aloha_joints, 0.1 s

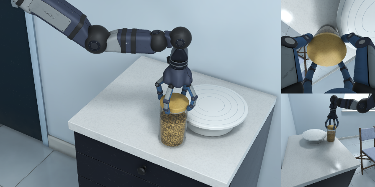R joints -25 45 57 1 -102 27, 484 224 175, 0 0 -100, 100 -4 0, 94, tips 0 -60 146, 54 -1 146, -1 51 146, -56 0 146. Torso joints 640. Base. Camera 1011 -977 1131, -40 71 -58, 87 49 2
[-0.434, 0.789, 0.995, 0.013, -1.784, 0.465, 0.63, 0.000, -0.060, 0.146, 0.054, -0.001, 0.146, -0.001, 0.051, 0.146, -0.056, 0.000, 0.146, 0.640, 0.000, 0.000, 0.000]

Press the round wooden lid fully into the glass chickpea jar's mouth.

[-0.435, 0.781, 1.004, 0.013, -1.783, 0.466, 0.62, 0.000, -0.059, 0.146, 0.054, -0.001, 0.145, -0.001, 0.050, 0.147, -0.056, -0.001, 0.146, 0.639, 0.000, 0.000, 0.000]
